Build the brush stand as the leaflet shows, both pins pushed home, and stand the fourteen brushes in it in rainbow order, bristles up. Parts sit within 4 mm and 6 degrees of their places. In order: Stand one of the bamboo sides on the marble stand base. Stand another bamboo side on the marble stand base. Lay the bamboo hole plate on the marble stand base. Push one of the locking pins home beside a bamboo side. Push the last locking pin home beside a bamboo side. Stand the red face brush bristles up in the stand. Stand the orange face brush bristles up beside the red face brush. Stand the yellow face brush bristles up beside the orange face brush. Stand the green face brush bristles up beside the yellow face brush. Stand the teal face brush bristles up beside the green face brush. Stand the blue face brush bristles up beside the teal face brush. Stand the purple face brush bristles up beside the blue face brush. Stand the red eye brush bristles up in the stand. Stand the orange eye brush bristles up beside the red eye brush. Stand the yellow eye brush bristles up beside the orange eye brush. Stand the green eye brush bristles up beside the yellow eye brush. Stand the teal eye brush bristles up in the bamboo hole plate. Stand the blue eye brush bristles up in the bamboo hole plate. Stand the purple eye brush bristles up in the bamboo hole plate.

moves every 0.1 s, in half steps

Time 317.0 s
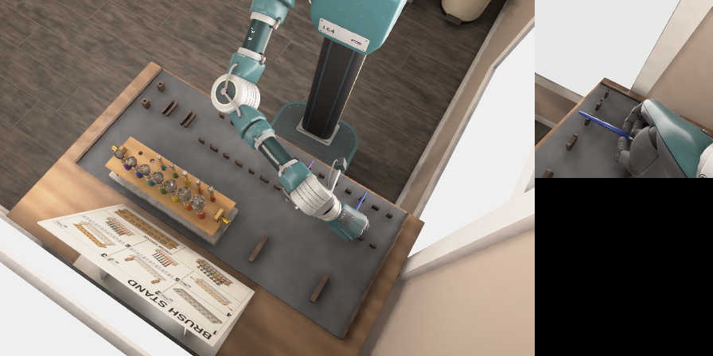C568 R572768328520596519583494445002t517531606i519553608m507544574r490540566l479539559e496726398

Rt500502499i500499499m500500499
Rt500503499m500500497r500501498l500500498
Rt500504499i500499498r500500497
Rt500502500m500500497r500500497l501500497
Ri500497499m500500497r500500497l501501498
Rl500501498
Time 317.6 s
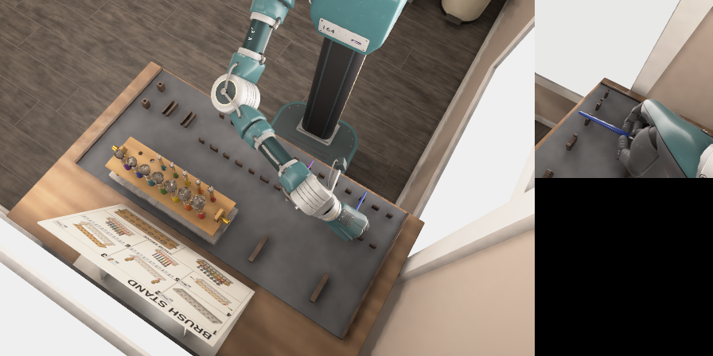C568 R571768328520596519583494445000t517534606i519554608m507544570r490540562l479539556e496726398

Rr500501499
hold
hold
R501480502
R495460504498498501500
R471448514491498505500
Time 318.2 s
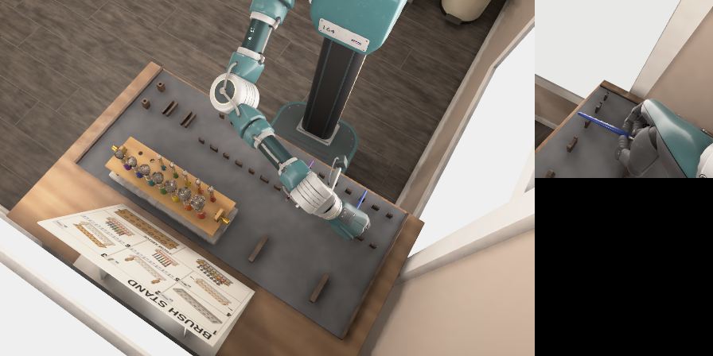C568 R571764328520596519583494445000t517534606i519554608m507544569r490541561l478540555e494725397

R443448526482498508500
R420454533476496510500e415482543
R407464538472496512500
R402470540471496514500
R404472541471496514500
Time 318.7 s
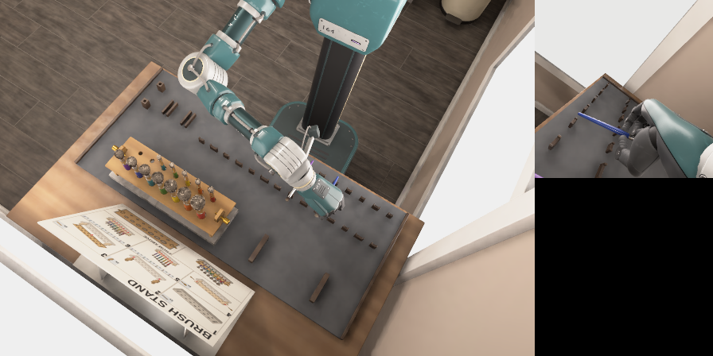C568 R549753336509599497586490449000t517534606i519554608m507544569r490541561l478540555e473721410

R405472538470494512500
R403472539470494512500
R403472539471496514500
R404474541471496514500
R406474540473494513500
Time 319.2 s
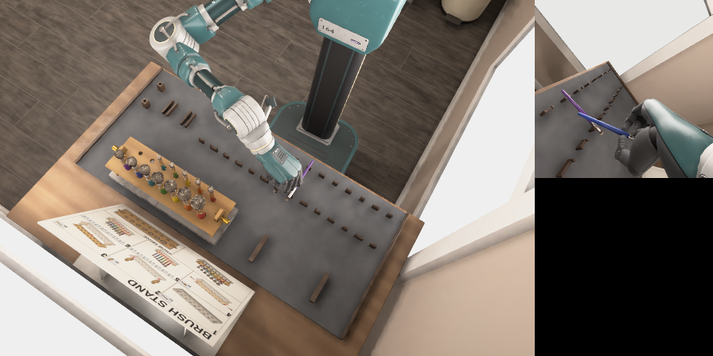C568 R522745345498595469589487456000t517534606i519554608m507544569r490541561l478540555e455717434

R405474538473494513500e454470602
R405474536471496514500
R403474539470496512500
R403474539470494512500
R405474538471494514500
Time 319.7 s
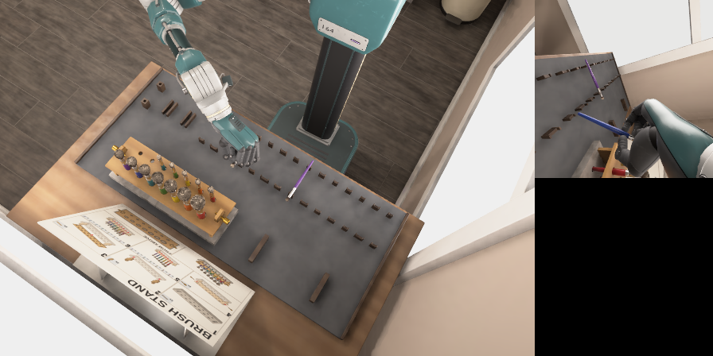C568 R494737355490582444592487464000t517534606i519554608m507544569r490541561l478540555e446709463

R407474536471494514500
R405476536470494512500
R403476537470496512500
R405474536468496513500
R405474536468494513500
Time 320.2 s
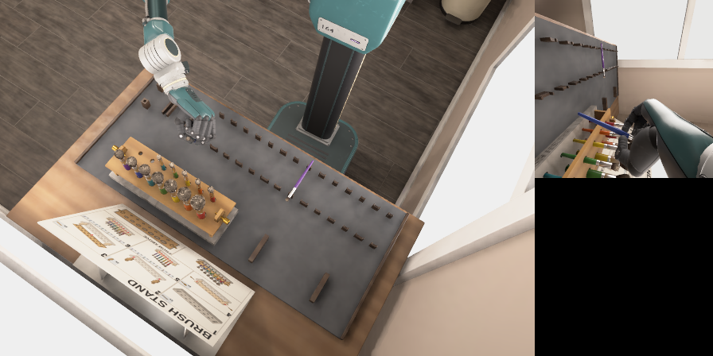C568 R470730364484564425595489470000t517534606i519554608m507544569r490541561l478540555e447700487

R405476532469494515500
R415480516469494515500
R427488497467494513500
R446496478470496512500e509562482
R463502466477498512500e511576469
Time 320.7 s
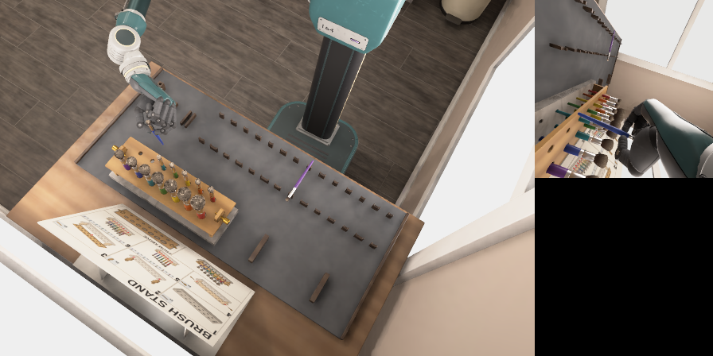C568 R446725367482537409597493478000t517534606i519554608m507544569r490541561l478540555e450703492

R478504467482498510500t500501499i500498499e510566467
R487502475487498506500e507548472
R492500484e506532479
R496500489e503520484
R500500494500502500500e501508491
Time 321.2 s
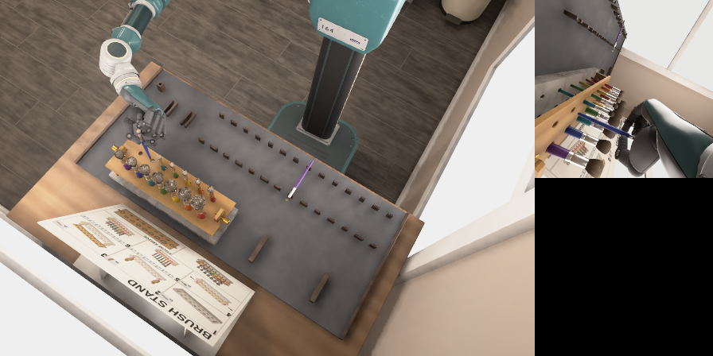C568 R440725360482525405598496480000t517534606i519554608m507544569r490541561l478540555e451715485

Re501504497
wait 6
R504498501
hold
hold
R503498501
hold
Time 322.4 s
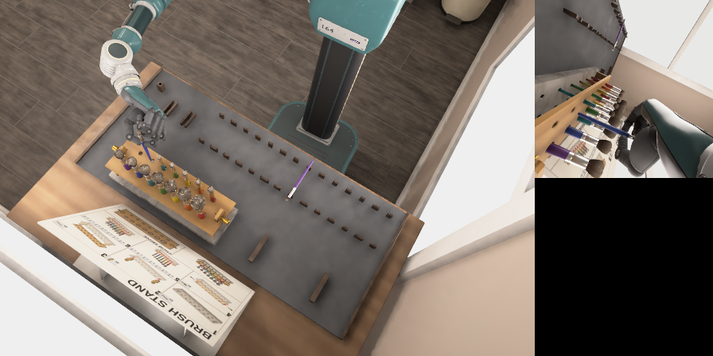C568 R441725360481525405598496479000t517534606i519554608m507544569r490541561l478540555e452715485

R504502501505500503500
R506506500508500504500
R506508500
R504510501
R503512501
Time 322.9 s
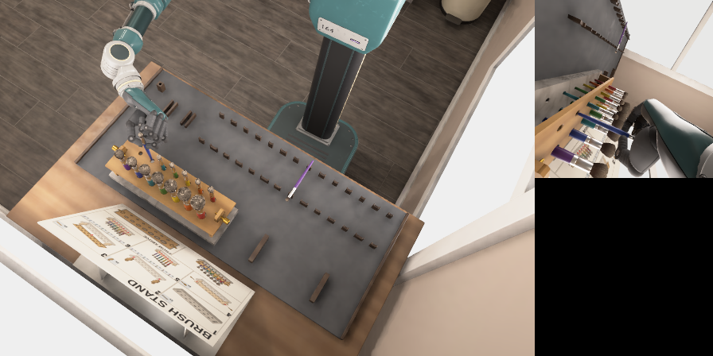C568 R441728360481528406598498479000t517534606i519554608m507544569r490541561l478540555e451714485

R503510501
hold
hold
hold
R502510499
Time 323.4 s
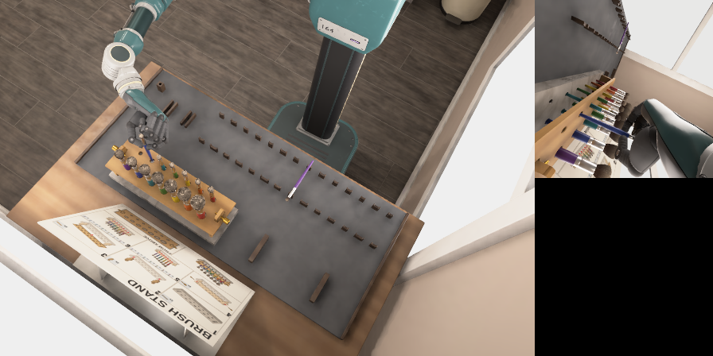C568 R441729360481528406598498479000t517534606i519554608m507544569r490541561l478540555e452715485

R502522499e509522495
R503534501e515534493
R501540502
R501540502
R502534499
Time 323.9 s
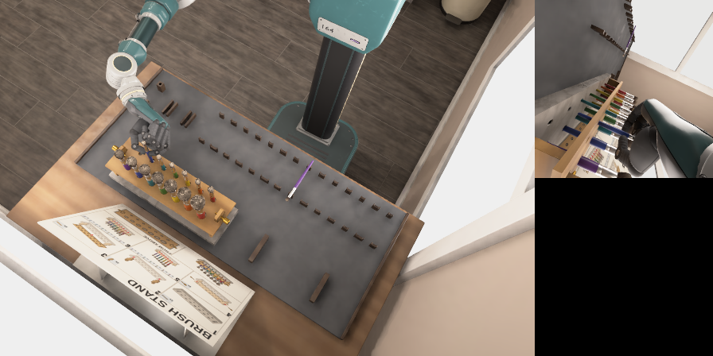C568 R441739360481528406598498479000t517534606i519554608m507544569r490541561l478540555e455722484

R503524501
R503516501
R504514501
R504514499
hold
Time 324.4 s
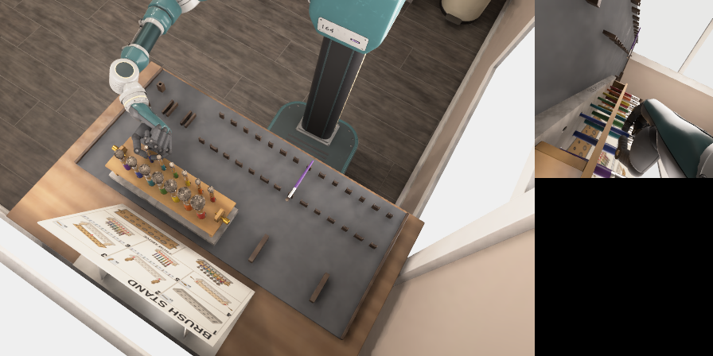C568 R441744360481528406598498479000t517534606i519554608m507544569r490541561l478540555e456725483

hold
R503498501
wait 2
R503504501
R503510501i500499499
R503510501i500499500
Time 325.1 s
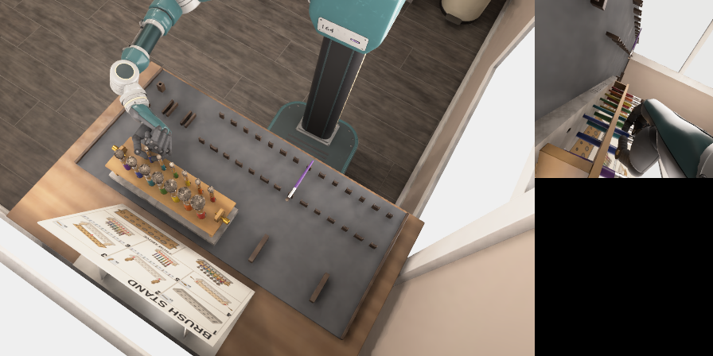C568 R441746360481529406598498479000t517534606i519554608m507544569r490541561l478540555e457726483

R503506501t500499500i500501500
Rt500498500i500501500
Rt500497500i500502499
Rt500497500i500502499
Rt500496500i499506500m500500501r500500501l500500501
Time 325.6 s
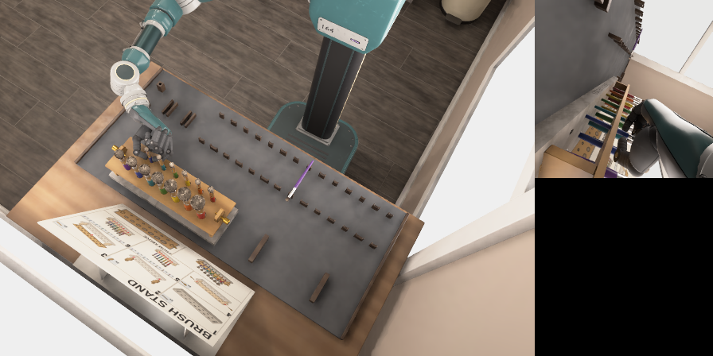C568 R441746360481528406598498479005t517531606i519557608m507544569r490541561l478540555e457726483

Rt500498500i499506500m500500502r500500502l500500502
R504498507t500501500m500499503e505508503
R506496519m500499503r500500502l500500502e509510514
R510490535i500501500m499500502r500500502e512506530
R512482549m499500502e511490545
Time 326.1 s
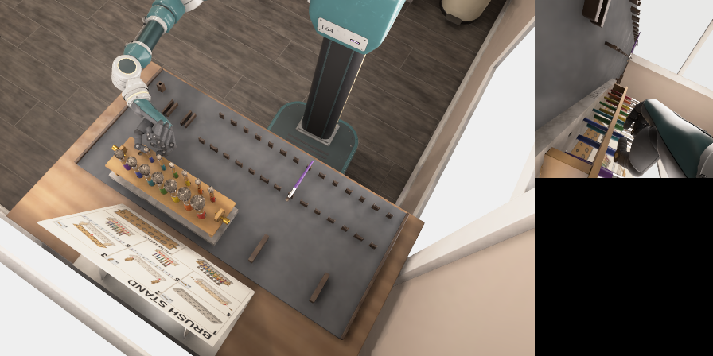C568 R442745365481528406598498479007t517531606i518563608m506543573r490541564l478540558e458727487

R534474543509502497500m500501502r500500502l501500501
R560472526522504490500r500499501
R578474507530504488500l500499501
R585476495533504487500l500499501
R583480489535506486500
